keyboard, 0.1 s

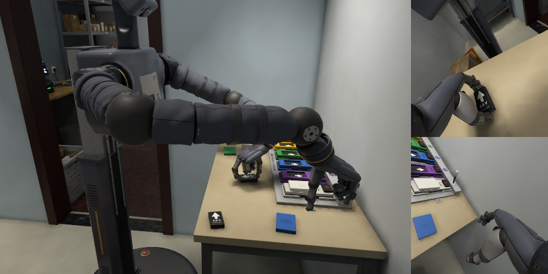R 275 363 565, 0 100 -1, 94 0 33, 79, tips 15 0 125, 24 93 126, 6 94 126, -10 40 66, -21 39 60. L 152 501 955, 0 100 0, 99 0 15, 58, tips 15 -9 125, 24 -82 125, 6 -81 125, -9 -40 59, -21 -39 54. Base. Camera 1346, 0 34 94, 100 1 0

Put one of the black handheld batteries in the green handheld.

L> r15 w1 x15 little 0 -1 -1
